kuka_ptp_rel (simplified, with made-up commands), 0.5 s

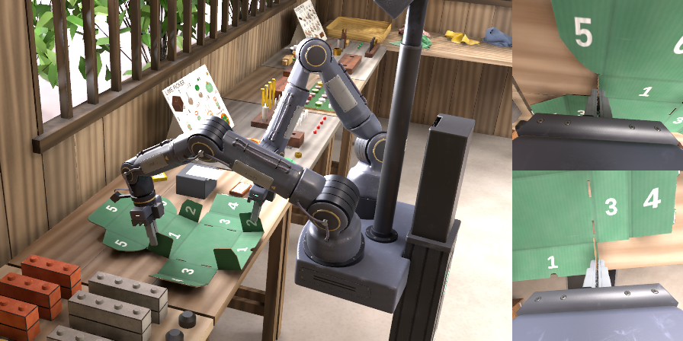R joints -34 48 -9 121 -50 19 68, 375 -46 70, 15 0 -99, 12 -99 2, 2. L joints 3 66 2 58 -22 70 17, 578 206 53, -23 -2 -97, 12 -99 -1, 2. Torso joints 524. Base. Camera -310 1539 1030, 36 -83 -42, -90 -42 6

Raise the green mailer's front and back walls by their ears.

R: PTP_REL {A1 16.23, A2 6.71, A3 14.51, A4 -21.55, A5 18.71, A6 28.02, A7 -26.15}
R: GRIP(0.0)
L: PTP_REL {A1 -5.68, A2 -15.09, A3 -6.79, A4 31.21, A5 -10.25, A6 -35.64, A7 14.48}
L: GRIP(0.0)
